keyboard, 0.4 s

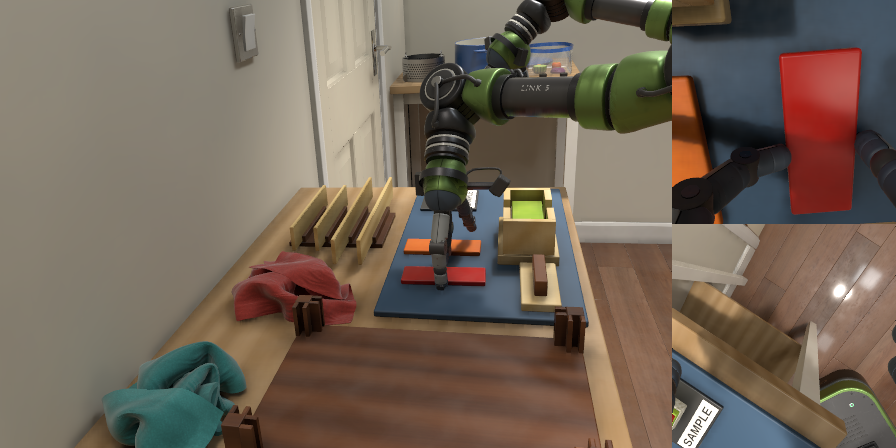R 300 290 1271, -20 97 13, 91 13 40, 126, tips 0 -75 146, 12 74 147, -12 74 147. L 129 402 816, 2 100 -4, -38 -3 -93, 91, tips 0 54 147, 12 -106 126, -12 -2 142. Base. Camera 427, -3 37 93, 100 9 0

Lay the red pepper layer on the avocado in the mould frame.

L> d1 r8 x16
